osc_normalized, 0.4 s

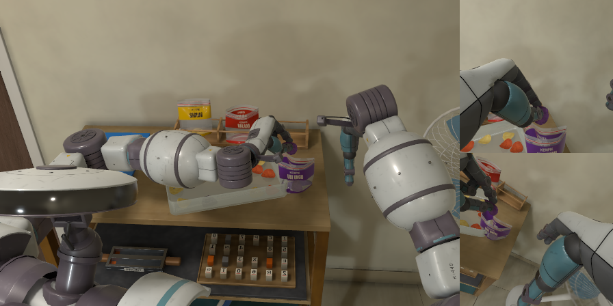R 741 -373 227, 0 0 -100, 98 20 0, 119, tips 21 -14 152, 30 130 154, 6 130 155. L 788 -198 214, 66 -39 -65, -75 -38 -54, 0, tips 21 -49 153, 25 -67 155, 9 -55 82. Camera -256 -485 947, 75 33 -58, 38 -93 -4

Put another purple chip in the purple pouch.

[0.000, 0.001, 0.000, 0.000, 0.000, 0.000, -1.00, 0.000, 0.000, 0.000, 0.000, 0.000, 0.000, 0.000, 0.000, 0.000, 0.061, -0.126, -0.168, -0.037, -0.019, 0.049, 1.00, 0.000, 0.000, 0.000, 0.000, 0.000, 0.000, 0.000, 0.000, 0.000]
